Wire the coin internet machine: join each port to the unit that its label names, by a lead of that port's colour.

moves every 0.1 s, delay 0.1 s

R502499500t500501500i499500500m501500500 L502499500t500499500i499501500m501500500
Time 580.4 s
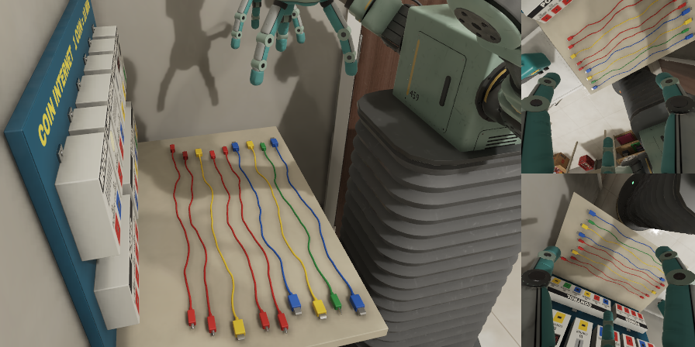C535 R499567481500600500524500403142t500418647i571541647m429541647e513532545 L511553404500600500476500597142t500582647i571459647m429459647e558517357

R504497497498499496500t500504501i495497502m505497502 L501503496502500500500t500496501i495503502m505503502
R508493492495498491500t500515504i481489505m519489505 L499509490505499501500t500485504i481511506m519511506
R511490487492496485500t500504501i498499501m502499501 L497516482509499501500t500496501i498501501m503502501
R515487483490495480500t500514502i482489503m518489503 L496521476512498502500t500486503i481511504m518511504
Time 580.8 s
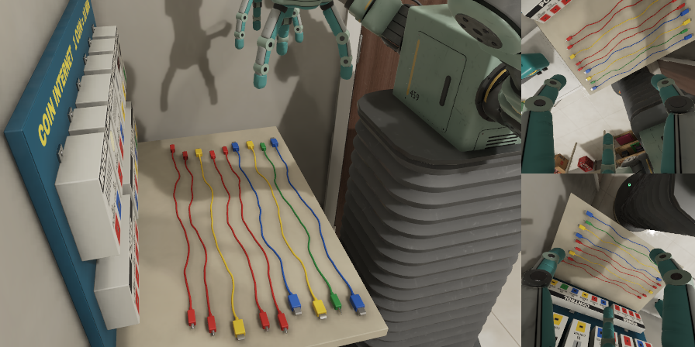C535 R500566480505600497525496403126t500427649i560535650m440535650e513533545 L510555403500600502475498597127t500573649i561465650m439465650e558518356

R515485482489493478500t500496497i505503496m495503496 L496524472514498502500t500504497i506497496m494497496
R515483482488493477500t500497497 L497525471515497503500t500503497i505497496m495497496
R514480484486492477500t500498497i507504496m493504496 L498526472515497503500t500503497i508495496m492495496
R514479485486492478500t500506500i496498500m504498500 L499526473515496503500t500497499i501499498m499499498
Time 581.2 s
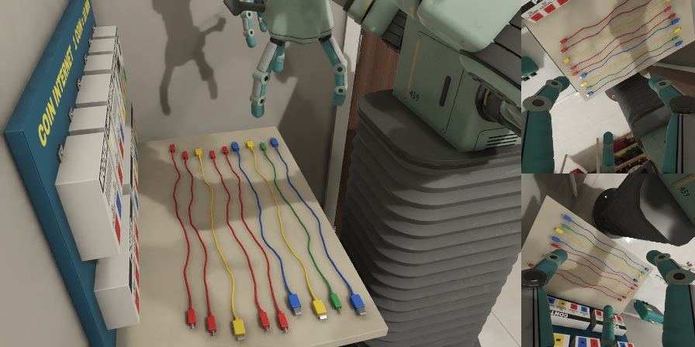C535 R504562474527596488529480406128t500427647i562536648m438536648e510535542 L509562395497599516473484595129t500574647i562464648m438464648e560527345

R512478487485492478500t500520502i477486502m523486502 L500526474514495503500t500495500i498501499m502501499
R510478488484492479500t500505500i497498500m503498500 L501525475514494503500t500495500i497502500m503502500
R508477490483492479500t500513500i487492501m513492501 L502525475514494503500t500496500i497502500m504502500
R506477491483492479500t500494499i507504498m493504498 L504525476514494503500t500498500i496502500m504502500
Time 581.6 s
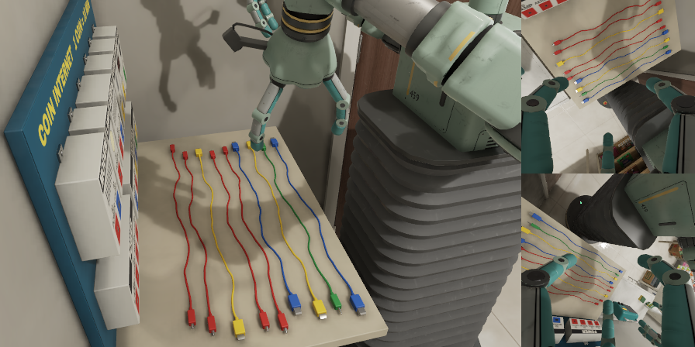C535 R508555470549584477529459414103t500439648i551529649m449529649e508539539 L508570388493595530470469590122t500568647i561465647m439465647e565539334

R504476492482492480500t500497499i503502498m497502498 L505524477514493503500t500499500m504502500
R502476493482492481500t500499499i498499498m502499498 L506523477513492504500t500498500i497502500m504502500
R500477495481492482500t500515499i480489498m520489498 L507522478513492504500i496502500m504502500
R498478497480493482500t500508500i496498500m504498500 L508522478512492504500t500497500i496503500m504502500
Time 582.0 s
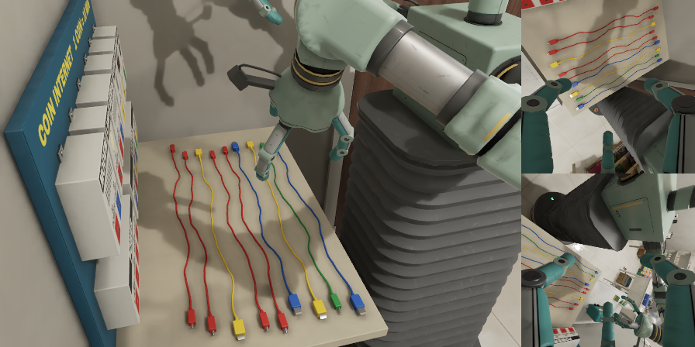C535 R510548467567567468526439425100t500440647i549528647m451528647e505544536 L509577381487589543465456582114t500565647i557467647m444468647e572551325

R496479498479493483500t500513499i488493499m512493499 L509521479512491504500t500492500i496502500m504502500
R493480498478494483500t500498500i506503500m494503500 L510521480512491504500t500496500i496502500m504503500
R491482499478494484500 L511520481512490504500t500492500i496502500m504503500
R489484499477495485500t500499500i502501500m498501500 L512519481512490503500t500494500i496503500m504503500
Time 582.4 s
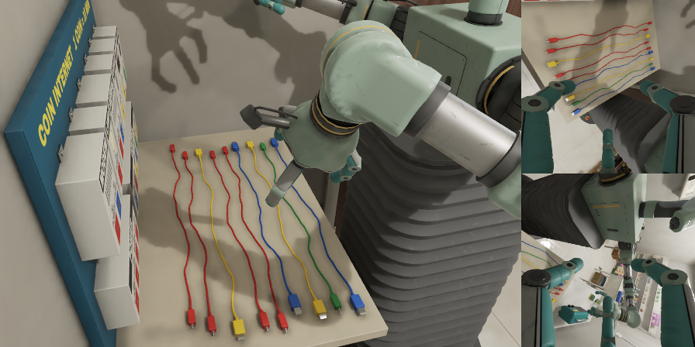C535 R508541466580546461518421442081t500450647i541524647m459524647e502549534 L511584375479583552460444573103t500559647i552470647m449470647e582560319

R487487500476497486500t500501500i501501500m499501500 L512518482511490503500t500493500i496502500m504502500
R485489500475498487500t500501500i499500500m501500500 L513517482511489503500t500500499i495503500m504502500
R483492499475500488500t500503500i496498500m504498500 L513516483510489504500t500495500m504502500
R481494498475501488500t500512499i485491498m515491498 L513515484510489504500t500499500i495503500m504502500
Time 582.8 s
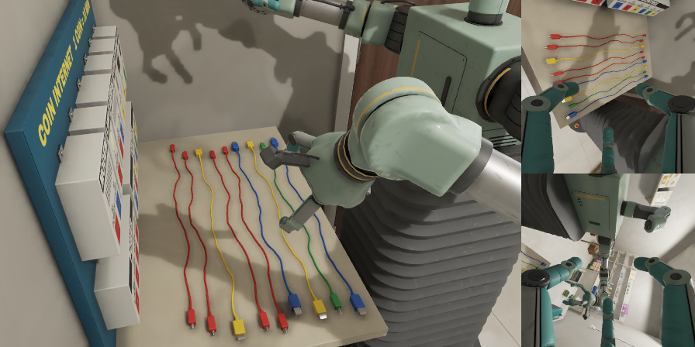C535 R504537465587524456507407464085t500449647i543525647m457525647e500556532 L514590369471575559455435561092t500553646i547473647m453473647e593567315

R479497496475503489500t500505500i497498500m503498500 L514513485510489504500t500493500m504502500
R478499495475505490500t500514497i484491496m516491496 L514512485510489504500t500496500i496502500m504502500
R476502493475508491500t500500501i502501500m498501500 L514512486510488504500t500495500i496502500m504503500
R476504491475510492500t500500501i500500501m499500501 L514511487510488504500t500495500i496503500m504503500
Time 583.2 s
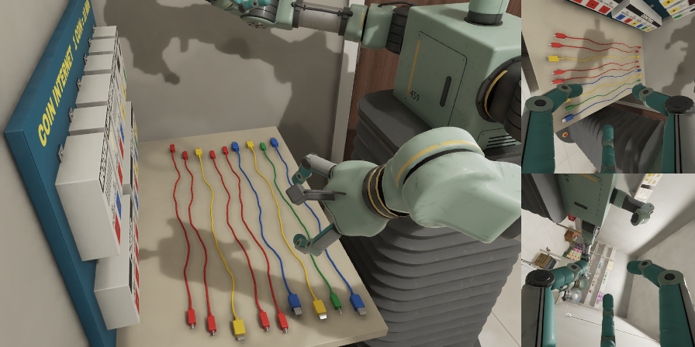C535 R497535463587502450495401489057t500461645i531518645m469518645e498565530 L518594364461568562451427548081t500547646i543475647m458475647e606572313

R475506488476513493500t500498502 L513510488509488505500t500495500i496503500m504503500
R474508486477515494500t500501500i500500501m500500501 L513508489509488505500t500495500i496503500m504502500
R473509483479518495500t500504499i495497499m505497499 L512507490509488505500t500495500i495502500m505502500
R472509481481520496500t500514496i483490494m518490494 L511506491509488504500t500495500i495502500m505502500
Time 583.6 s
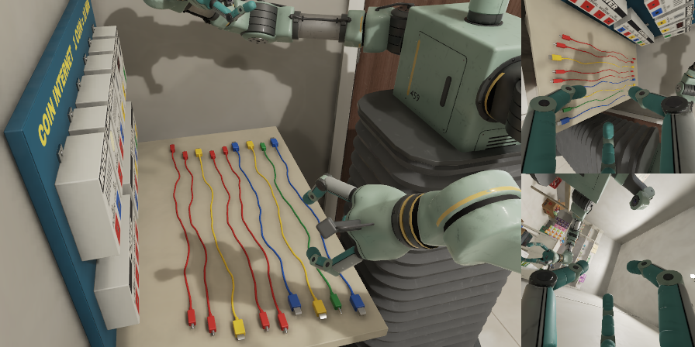C535 R489537459579482442489402514063t500460647i534519647m466519647e497574528 L521597360450559563450421535070t500541647i538478647m462478647e618573312

R472509479483521497500t500503499i497498499m504498499 L509505492509489504500t500495500i495502500m504503500
R472508478485523497500t500514496i484491494m516491494 L507505493509489504500t500495500i495503500m504503500
R472507478486524497500t500500502i504502503m496502503 L505504494510489505500t500495500i495503500m505503500
R471506478488525497500t500505500i494496499m506496499 L504504494510488505500t500495500i495503500m505502500
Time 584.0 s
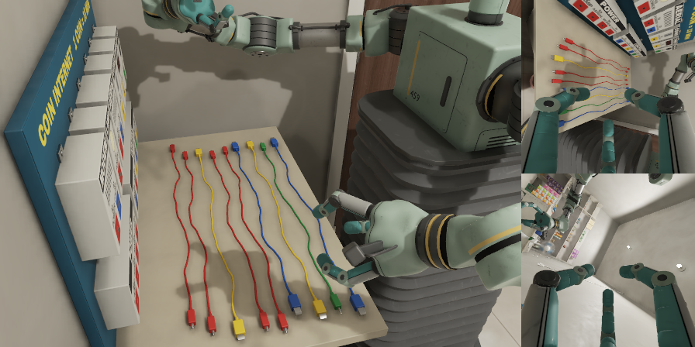C535 R480539452564469430491406534034t500472644i521512643m479512643e498583528 L523599358440551562450416521057t500535647i532481647m467481647e628573313

R471505479489525497500t500513496i484491493m516491493 L502503496510488505500t500495500i495503500m505502500
R471504479490526497500t500501500i498499500m502499500 L500503496509488505500t500495500i495503500m505503500
R471503480491526497500t500509497i490494496m510494496 L497502497509488505500t500495500i495503500m505503500
R471502482492527497500t500493504i509505506m492505506 L494502497509489504500t500496500i495503500m505503500
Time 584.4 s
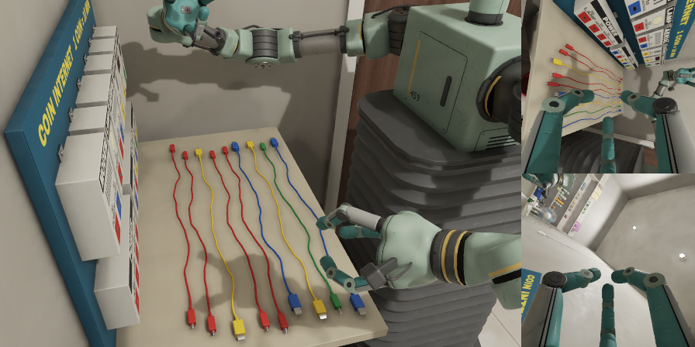C535 R471541445544458421498411546020t500478643i514508642m486508642e499591528 L523600356430541559453412506044t500529646i526484647m473484647e634572315

R472501484492527497500t500505499i495497499m505497499 L492503497510489504500t500495500i495503500m505503500
R472499486493527496500t500497503i506504504m493504504 L490503498510489504500t500496500i495503500m505503500
R473498489493527496500t500501502i502502503m497502503 L487504498510488503500t500495500i495503500m505503500
R474496491494528496500t500500502i503502503m497502503 L485504498510488503500t500496499i495503498m505503498
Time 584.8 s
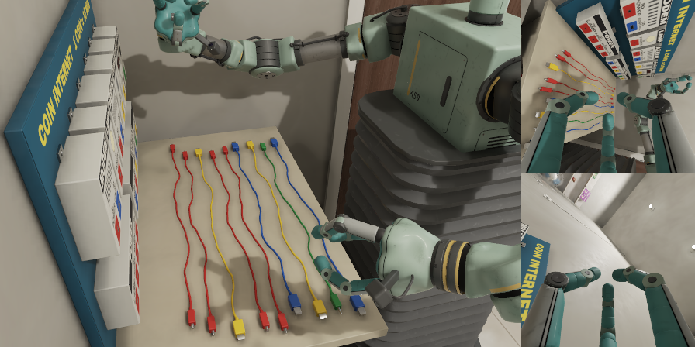C535 R461541439520451415509415552022t500478645i515509644m485509644e501598528 L520601355422532554457410492031t500523646i521488647m479488647e636572315

R476496494495528496500t500503500 L483506499510488502500t500486494i482511491m518511491
R477496496495528496500t500508497i490494495m511494495 L481506499510488501500t500498500i498501500m502502500
R479495498495528496500t500501500i499499500m501500500 L479508499510488500500t500492497i490506495m510506495
R480495500496527496500t500507497i490494495m510495495 L478508500510488500500t500505502i504498503m495497503
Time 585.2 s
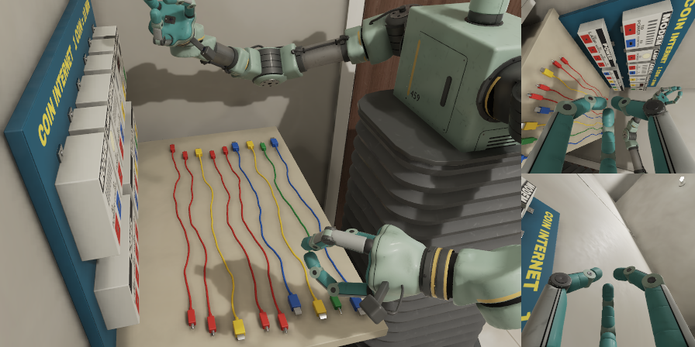C535 R453540436494446416520417552015t500483645i513507644m488507644e503604528 L515602354415525547461411477011t500515644i511494644m489494644e634573314

R482495501497528495500t500498502i505502503m495503503 L476510500510488499500t500504502i506497503m495497503
R485495503497527495500 L475511500509487498500
R488496505498528494500t500496502i506504503m494503503 L475512500509487497500
R490498506499527494500 L475513501508487496500
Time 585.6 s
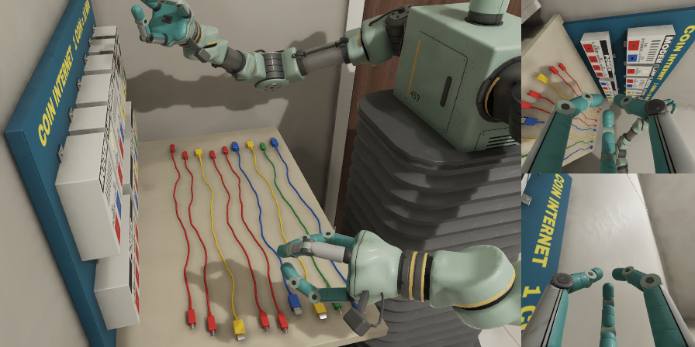C535 R446539436469444423531418548019t500482646i515508646m485509646e504607528 L507606353410522538463414464020t500518646i515491646m485491646e627576313

R494500506502527493500 L475513502508488495500
R497504505504526493500e495475515 L474513503508488494500
R500508503508526492500e493469514 L475513503507488493500
R502513501511524492500e493469510 L475513504507488493500
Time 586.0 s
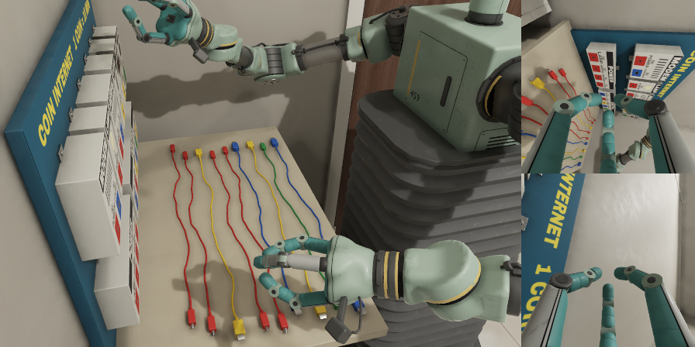C535 R444540437445448434536414537022t500481646i516510647m484509647e504604531 L499610353407524529465420452021t500519646i516491646m484491646e619578313

R504517499515522492500e493470506 L477513504506488493500
R506521497518520492500e493471502 L477512505506488492500
R507524496521517492500 L479512505506488492500
R508526495523515493500 L480511505506488491500
